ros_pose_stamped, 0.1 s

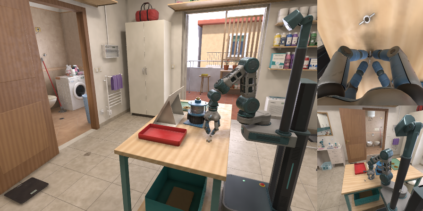R 383 241 38, 0 0 -100, 65 -76 0, 23, tips 0 -21 157, 21 0 157, 0 21 157, -21 0 157. Base. Camera 291 1434 585, 36 -88 -29, -93 -38 -1
pose: {position: {x: 0.3833, y: 0.2414, z: 0.0384}, orientation: {x: 0.939, y: 0.345, z: 0.000, w: 0.000}}
gripper: {position: 0.0231}
thumb: {thumb_x: 0.0000, thumb_y: -0.0210, thumb_z: 0.1566}
index: {index_x: 0.0211, index_y: 0.0000, index_z: 0.1572}
middle: {middle_x: 0.0000, middle_y: 0.0211, middle_z: 0.1571}
ring: {ring_x: -0.0210, ring_y: 0.0000, ring_z: 0.1572}
base: {forward: 0.0000, left: 0.0000, turn_left: 0.000}

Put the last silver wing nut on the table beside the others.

pose: {position: {x: 0.3861, y: 0.2359, z: 0.0893}, orientation: {x: 0.939, y: 0.344, z: -0.002, w: 0.000}}
gripper: {position: 0.0244}
thumb: {thumb_x: 0.0000, thumb_y: -0.0220, thumb_z: 0.1576}
index: {index_x: 0.0228, index_y: 0.0000, index_z: 0.1572}
middle: {middle_x: 0.0000, middle_y: 0.0219, middle_z: 0.1571}
ring: {ring_x: -0.0217, ring_y: 0.0000, ring_z: 0.1571}
base: {forward: -0.0001, left: 0.0000, turn_left: 0.000}
